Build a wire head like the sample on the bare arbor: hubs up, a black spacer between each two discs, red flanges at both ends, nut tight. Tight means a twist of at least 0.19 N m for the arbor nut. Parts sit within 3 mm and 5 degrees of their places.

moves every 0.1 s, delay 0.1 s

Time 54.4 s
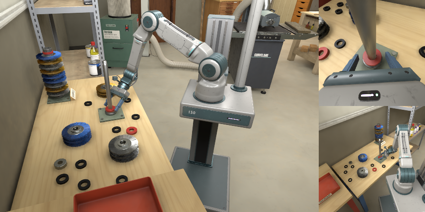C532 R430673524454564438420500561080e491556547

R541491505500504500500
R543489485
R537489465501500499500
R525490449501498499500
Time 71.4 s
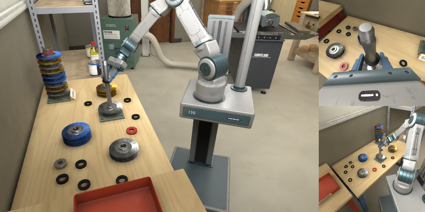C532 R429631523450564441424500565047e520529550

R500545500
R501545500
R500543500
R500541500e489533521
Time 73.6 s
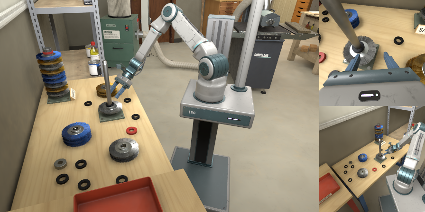C532 R430661544441566453438500578070e517552571

R470498549500517500500e497509504
R470498549501518500500e496511505
R471499551500518500500
R472498550500517501500
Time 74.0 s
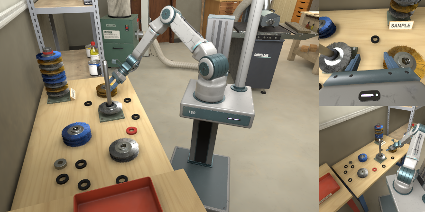C532 R418661564432566469459501591070e515555572

R475498549500516502500
R479499545500514502500
R485499534500510502500
R490500521500506501500
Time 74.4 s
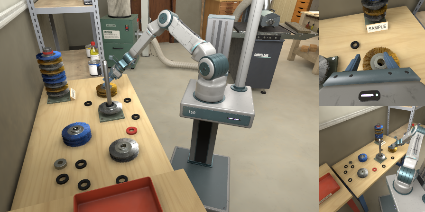C532 R409660581426565482477501597070e512560573

R496499511
hold
hold
hold
hold
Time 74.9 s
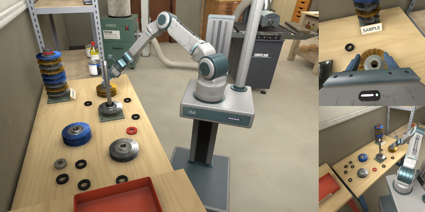C532 R407660587425564486482501598070e510562573

R504509503
R507518505
R507522505500501500500
R504517503
R502511501
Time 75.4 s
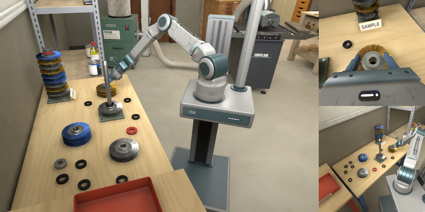C532 R408665588425564486482501598070e512566576

R501506501
hold
hold
hold
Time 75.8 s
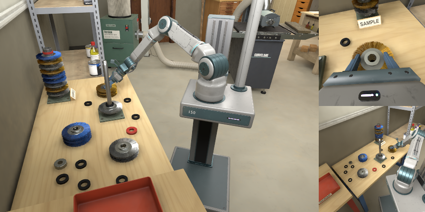C532 R409669589424564486482501598070e512569577

R500500500500500500460
hold
hold
hold
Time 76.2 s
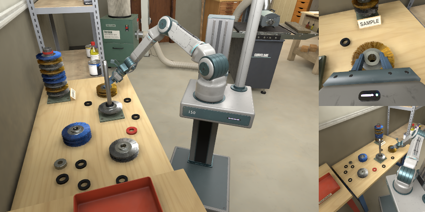C532 R409669589424564486482500598047e512569577

R500496498500499500490
R499490494500499500490
R498476488500498500490
R498462481500497499500
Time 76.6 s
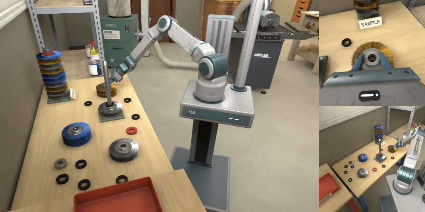C532 R409667587425564485482501598047e512568576

R499450477501496499500
R501446474501496499500
R502444474500496500500
R503444475500495500500
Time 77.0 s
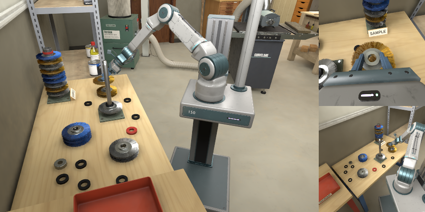C532 R409648578427566482477500597047e512552567

R504445474500495500500
R506445474500496500500e514463470
R507445473500496500500e517466471
R508446473500496500500
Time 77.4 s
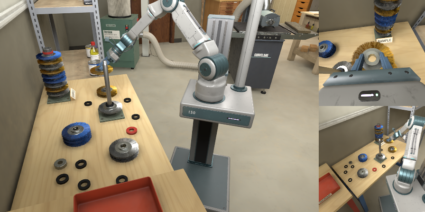C532 R411626568428566478471500596047e516536555

R509446472500496501500
R510447472499497501500
R512449470499496501500
R514452466500496501500
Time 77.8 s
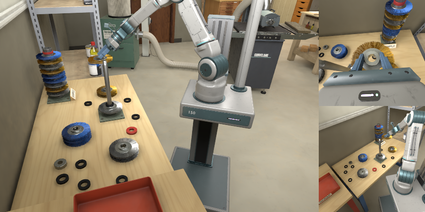C532 R415605556429566474466501594047e524523542

R517459460500495501500
R521469454500495501500
R522483450499495501500
R522497450499495501500
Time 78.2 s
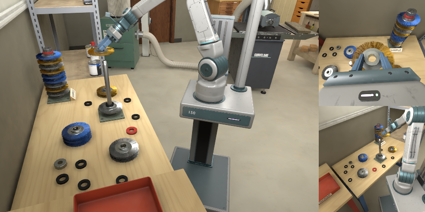C532 R422591540430565470460500592047e533513529

R519506457499495500500
R513508470500496500500
R507505483
R503502493500499500500
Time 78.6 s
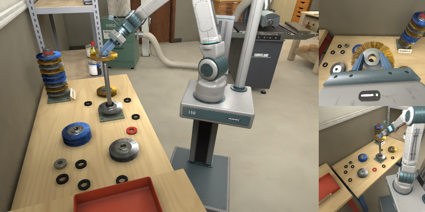C532 R428592525432564466455500589047e540510522

hold
hold
R500503501
R500508500e497502508
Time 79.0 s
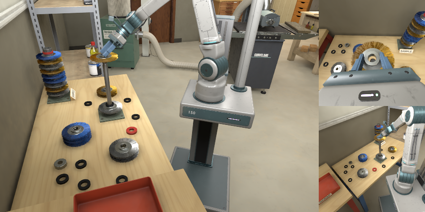C532 R429593524432565465454500589047e540509521

R500512500
R500514500
R500517500
R500521500
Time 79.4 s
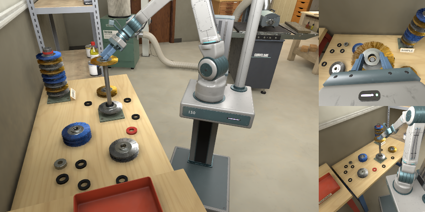C532 R429599523432565465454500589047e538510524

R501526501
R501530500
R500536500
R500540500
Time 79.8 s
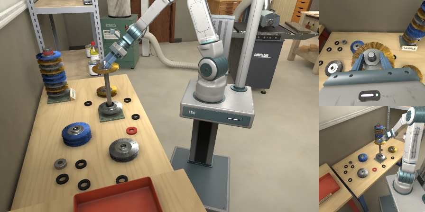C532 R429610524432564465454500589047e534513529

R500543500
R500542500e479521527
R501543500
R501543500
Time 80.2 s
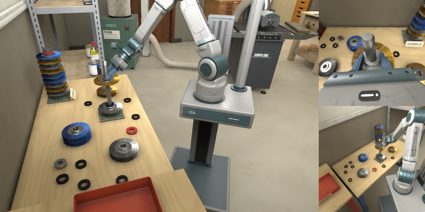C532 R429627523432564465454500589047e525520539

R501543500
R501542499
R501541500
R500539500e475527510
